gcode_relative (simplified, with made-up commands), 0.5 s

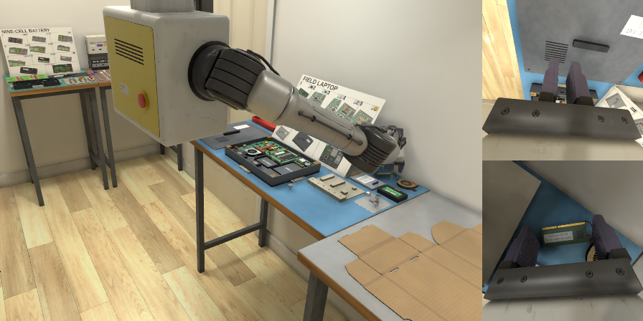R 727 -237 37, 52 20 -83, 59 -79 18, 75. L 438 392 125, 0 0 -100, 100 -8 0, 15. Base. Camera -433 -840 624, 57 70 -44, 79 -62 3

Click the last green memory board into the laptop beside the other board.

T1 G91 G1 X0.0 Y0.0 Z-6.4 A0.0 B0.0 C0.0 S71.5
